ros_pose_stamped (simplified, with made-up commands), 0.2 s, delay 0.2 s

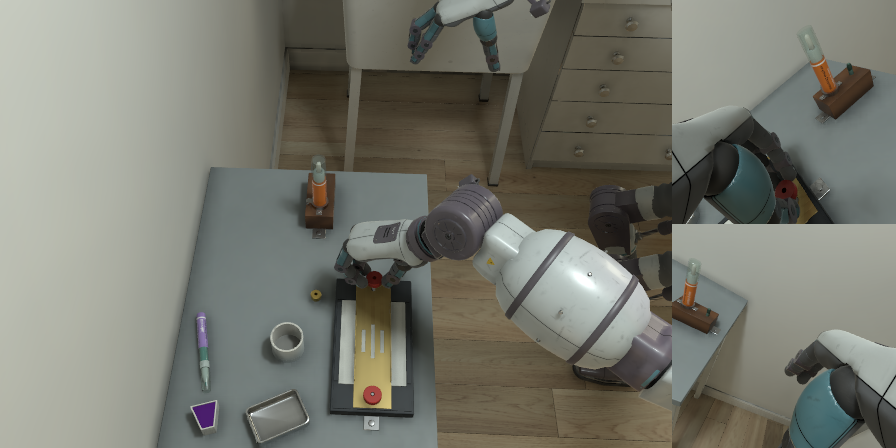R 598 65 177, 0 0 -100, 100 0 0, 119, tips 21 -14 152, 30 130 154, 6 130 155. L 669 484 61, 1 0 -100, -100 5 -1, 19, tips 21 -37 153, 33 -76 154, 9 -76 154. Base. Camera 608 1097 1054, 12 -57 -81, -98 -20 0
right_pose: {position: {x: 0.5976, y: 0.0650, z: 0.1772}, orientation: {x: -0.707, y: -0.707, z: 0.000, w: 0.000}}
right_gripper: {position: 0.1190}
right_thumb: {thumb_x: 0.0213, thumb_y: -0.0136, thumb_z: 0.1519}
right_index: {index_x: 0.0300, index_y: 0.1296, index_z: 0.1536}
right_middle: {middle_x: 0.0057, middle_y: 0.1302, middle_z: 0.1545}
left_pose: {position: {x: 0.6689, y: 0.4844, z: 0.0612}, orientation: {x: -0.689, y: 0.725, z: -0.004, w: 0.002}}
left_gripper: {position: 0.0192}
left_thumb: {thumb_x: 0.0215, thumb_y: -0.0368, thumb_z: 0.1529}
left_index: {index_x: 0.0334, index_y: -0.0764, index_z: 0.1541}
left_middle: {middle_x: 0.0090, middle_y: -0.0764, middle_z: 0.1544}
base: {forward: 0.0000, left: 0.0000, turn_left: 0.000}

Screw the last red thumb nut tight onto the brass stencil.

right_pose: {position: {x: 0.5975, y: 0.0650, z: 0.1773}, orientation: {x: -0.707, y: -0.707, z: 0.000, w: 0.000}}
left_pose: {position: {x: 0.6690, y: 0.4845, z: 0.0581}, orientation: {x: -0.689, y: 0.725, z: -0.004, w: 0.002}}
left_gripper: {position: 0.0041}
left_thumb: {thumb_x: 0.0211, thumb_y: -0.0459, thumb_z: 0.1508}
left_index: {index_x: 0.0334, index_y: -0.0730, index_z: 0.1532}
left_middle: {middle_x: 0.0085, middle_y: -0.0718, middle_z: 0.1531}
